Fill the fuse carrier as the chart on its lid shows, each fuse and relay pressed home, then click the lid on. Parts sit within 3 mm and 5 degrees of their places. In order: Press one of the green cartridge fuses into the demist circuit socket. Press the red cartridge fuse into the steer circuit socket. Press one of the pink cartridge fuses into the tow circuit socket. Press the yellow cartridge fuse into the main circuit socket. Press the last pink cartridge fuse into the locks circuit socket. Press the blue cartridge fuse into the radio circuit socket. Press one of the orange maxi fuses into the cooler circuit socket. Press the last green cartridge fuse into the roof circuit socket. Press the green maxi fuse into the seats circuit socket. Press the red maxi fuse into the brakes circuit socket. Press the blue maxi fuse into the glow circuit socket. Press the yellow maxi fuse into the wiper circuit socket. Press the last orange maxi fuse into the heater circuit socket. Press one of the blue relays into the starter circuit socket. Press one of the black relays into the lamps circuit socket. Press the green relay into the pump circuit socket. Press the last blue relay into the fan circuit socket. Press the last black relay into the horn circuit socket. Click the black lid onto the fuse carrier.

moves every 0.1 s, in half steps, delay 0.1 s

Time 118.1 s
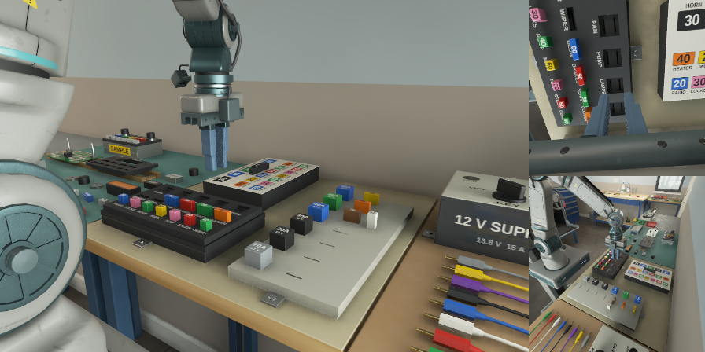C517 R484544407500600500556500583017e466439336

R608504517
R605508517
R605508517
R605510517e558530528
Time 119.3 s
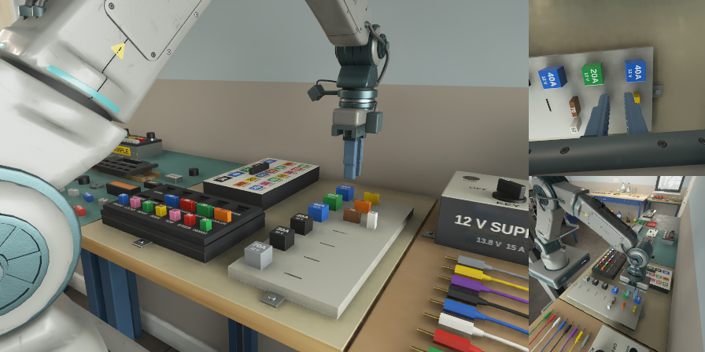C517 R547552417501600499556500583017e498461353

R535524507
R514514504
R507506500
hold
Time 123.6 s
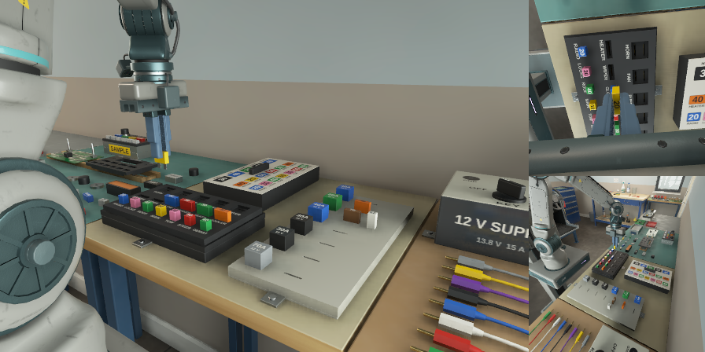C517 R451543409501600499556500583007e456438335

R494564501
R500546500
R500522500
R502510499
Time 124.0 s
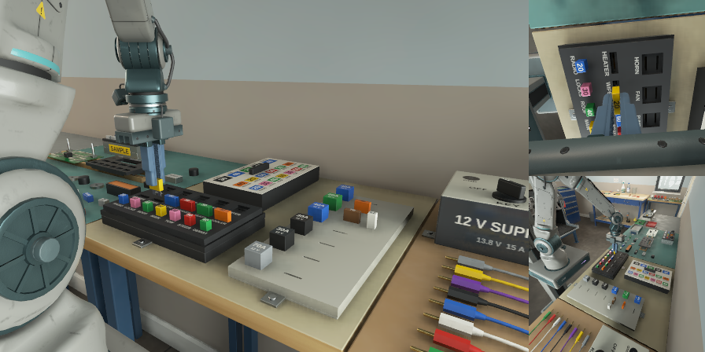C517 R450553409501600499556500583007e457440341

hold
hold
hold
R500506500
R498512501
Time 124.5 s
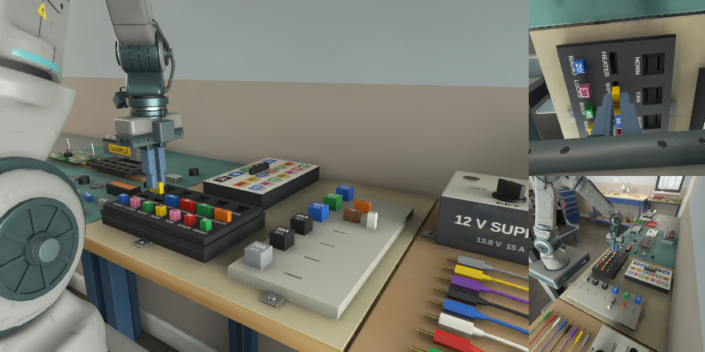C517 R450553409501600500556500583007e457440341

R498514501e509504511
R500512500
R501510497
hold
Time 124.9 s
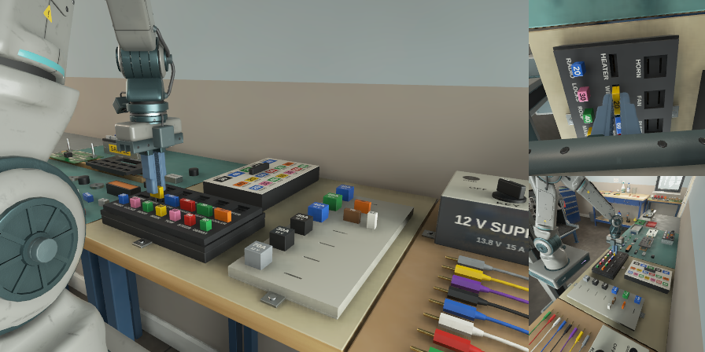C517 R450556409501600499556500583007e458441343

R500504500
hold
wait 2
R500510500
R500518500
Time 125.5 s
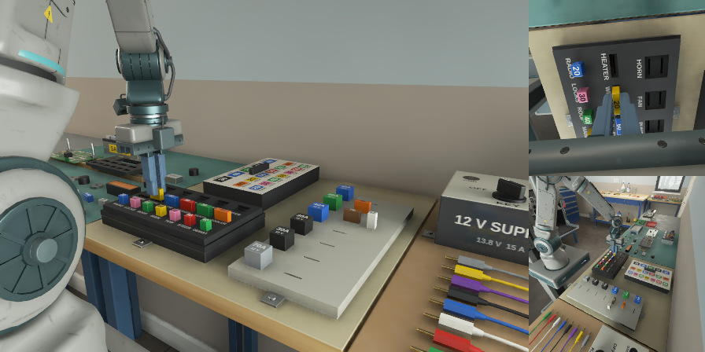C517 R450556409501600500556500583007e458441344

R500522500
R500524500
R500524500
R500522500
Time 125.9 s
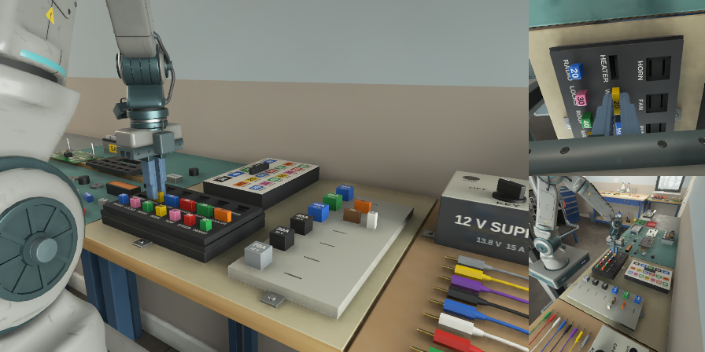C517 R450559409501600500556499583007e459441345

hold
hold
R500514500
R500504500500500500500
R500500500
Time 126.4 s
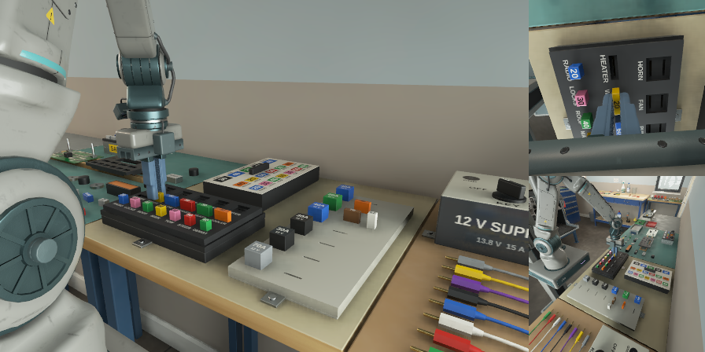C517 R450559409501600500556499583007e459441345

R500496500
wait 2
R500496500500500500510
hold
R500498500
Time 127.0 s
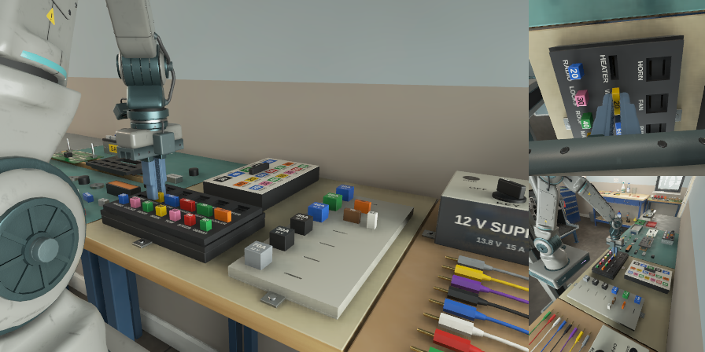C517 R450558409501600500556499583017e458441344

hold
hold
hold
R503470498
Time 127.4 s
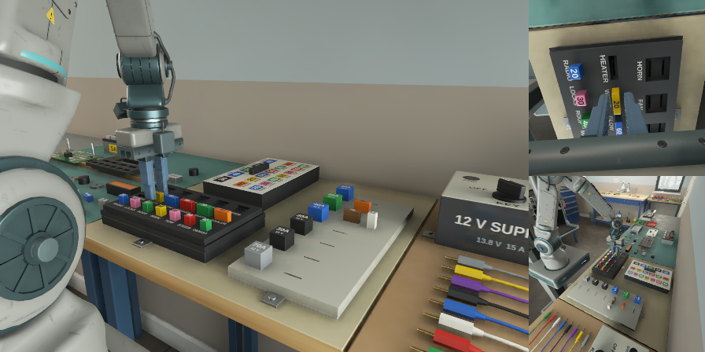C517 R450558409501600500556499583017e458441345

R513442499
R546436499
R578456498
R602476500
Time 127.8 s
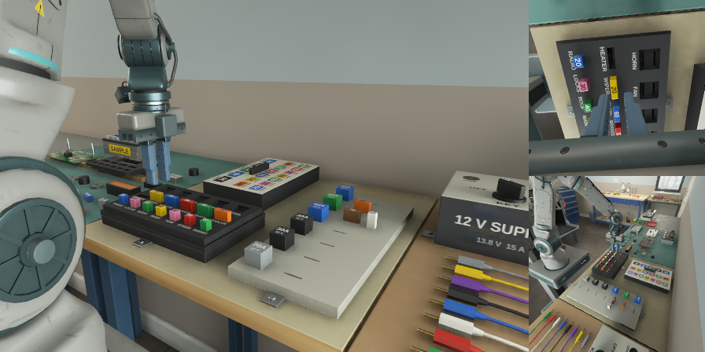C517 R455549409501600500556499583017e459439337

R604484499
R606492498
R606498498
R608502499
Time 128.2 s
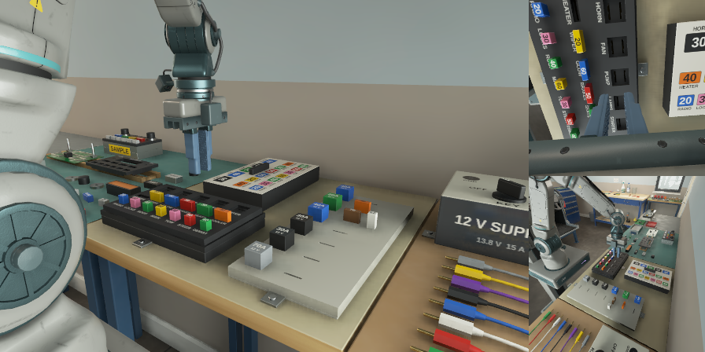C517 R476546409501600500556500583017e464439337

R607504500
R607504500
R607506500
R606508498
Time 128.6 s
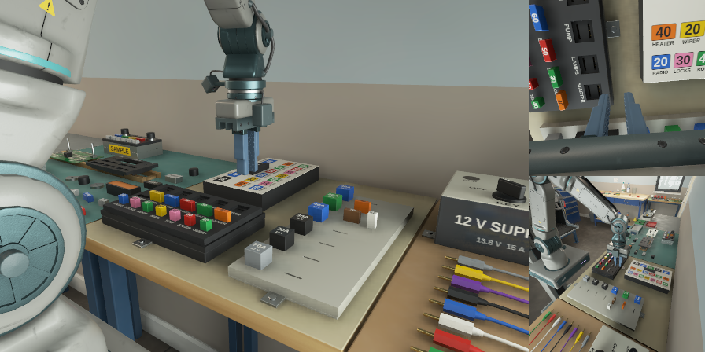C517 R498546408501600500556500583017e472442339

R606510498500500500500e554522512
R606512498
R606514498
R604516499
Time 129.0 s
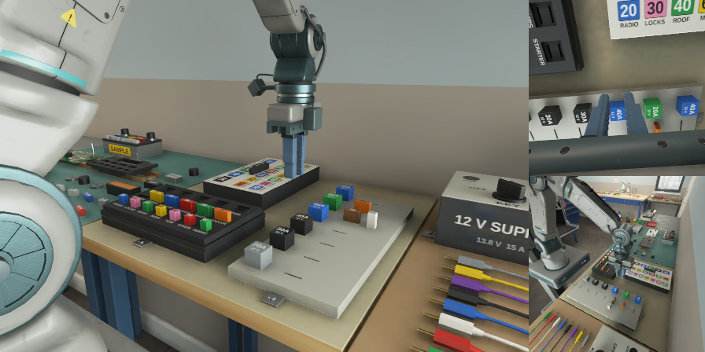C517 R519548408501600500556500583017e483447342

R601520498
R597524499
R583526500
R558524500
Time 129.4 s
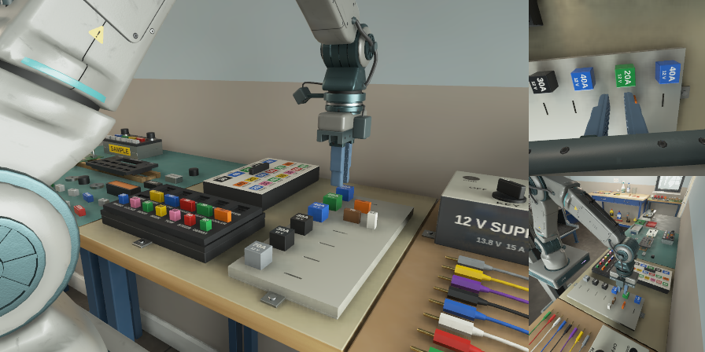C517 R539552407501600500556500583017e493453346

R535522500
R516514500
hold
hold
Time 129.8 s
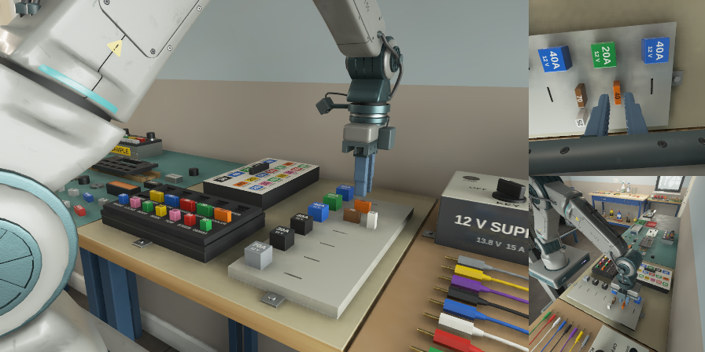C517 R546556407501600500556500583017e497456347

hold
R500518500
R500536500501500502500
R499538498
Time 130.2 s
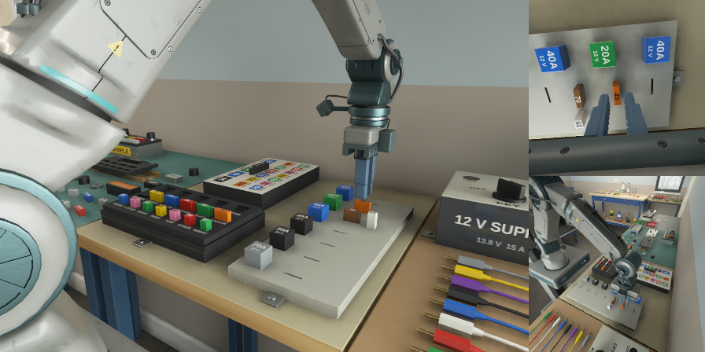C517 R546559407501600500556500583017e498457348

R500522500
hold
hold
R500500500
